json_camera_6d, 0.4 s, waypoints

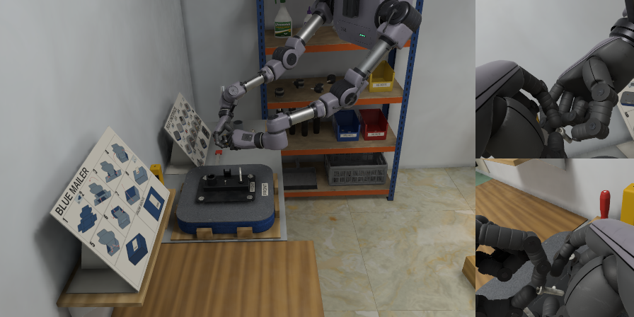R -31 -50 1764, 49 86 -13, -84 42 -35, 12, tips 16 27 109, 22 65 110, 5 44 71, -11 40 64, -27 38 58. L -27 -59 1751, -50 37 78, 84 44 32, 0, tips 16 -34 108, 21 -53 110, 5 -45 62, -12 -42 56, -28 -40 51. Base. Camera 1143, -7 -85 -52
{"right": {"position": [-0.031, -0.050, 1.764], "rotation": [0.246, -0.282, -0.927, -0.839, 0.417, -0.349], "gripper": 0.012, "thumb": [0.016, 0.027, 0.109], "index": [0.022, 0.065, 0.110], "middle": [0.005, 0.044, 0.071], "ring": [-0.011, 0.040, 0.064], "little": [-0.027, 0.038, 0.058]}, "left": {"position": [-0.027, -0.059, 1.751], "rotation": [0.225, -0.815, 0.534, 0.837, 0.442, 0.322], "gripper": 0.000, "thumb": [0.016, -0.034, 0.108], "index": [0.021, -0.053, 0.110], "middle": [0.005, -0.045, 0.062], "ring": [-0.012, -0.042, 0.056], "little": [-0.028, -0.040, 0.051]}, "base": [0.000, 0.000, 0.000]}

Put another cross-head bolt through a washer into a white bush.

{"right": {"position": [-0.041, -0.062, 1.770], "rotation": [0.246, -0.282, -0.927, -0.839, 0.417, -0.349], "gripper": 0.011, "thumb": [0.015, 0.028, 0.108], "index": [0.023, 0.065, 0.110], "middle": [0.005, 0.044, 0.073], "ring": [-0.011, 0.041, 0.066], "little": [-0.027, 0.038, 0.059]}, "left": {"position": [-0.027, -0.059, 1.750], "rotation": [0.225, -0.815, 0.534, 0.837, 0.442, 0.322], "gripper": 0.000, "thumb": [0.017, -0.039, 0.106], "index": [0.021, -0.049, 0.107], "middle": [0.005, -0.045, 0.062], "ring": [-0.012, -0.042, 0.056], "little": [-0.027, -0.040, 0.051]}, "base": [0.000, 0.000, 0.000]}
